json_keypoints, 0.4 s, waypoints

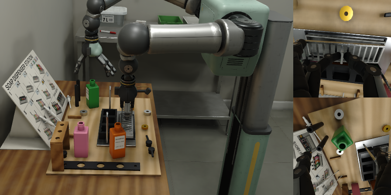R 591 -202 185, 0 0 -100, -98 17 0, 126, tips 0 -75 145, 23 101 130, 0 73 147, -23 101 131. L 428 2 78, -1 -8 -100, 1 100 -8, 3, tips 0 12 145, 23 -77 145, 0 -8 146, -23 -77 145. Base. Camera 455 1258 764, -8 -90 -43, -100 6 6
{"right": {"points": [591.1, -202.6, 305.1, 662.7, -215.0, 184.9, 518.8, -189.5, 185.3], "thumb": [0.0, -75.0, 145.1], "index": [23.0, 101.4, 130.3], "middle": [0.0, 73.3, 146.7], "ring": [-23.0, 101.1, 130.6]}, "left": {"points": [428.3, 12.0, 197.1, 427.8, 13.4, 76.6, 427.5, -9.4, 78.5], "thumb": [0.0, 12.1, 145.3], "index": [23.0, -77.4, 144.7], "middle": [0.0, -8.5, 145.5], "ring": [-23.0, -77.4, 144.8]}, "base": [0.0, 0.0, 0.000]}

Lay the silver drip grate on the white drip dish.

{"right": {"points": [591.2, -203.0, 306.0, 653.2, -213.7, 185.8, 528.7, -191.7, 186.2], "thumb": [0.0, -62.9, 144.9], "index": [23.0, 102.2, 129.4], "middle": [0.0, 62.0, 146.4], "ring": [-23.0, 102.4, 129.4]}, "left": {"points": [433.4, 9.5, 181.8, 430.0, 12.7, 61.5, 429.5, -7.3, 62.6], "thumb": [0.0, -1.9, 139.1], "middle": [0.0, 7.6, 137.6]}, "base": [-0.2, 0.0, 0.000]}
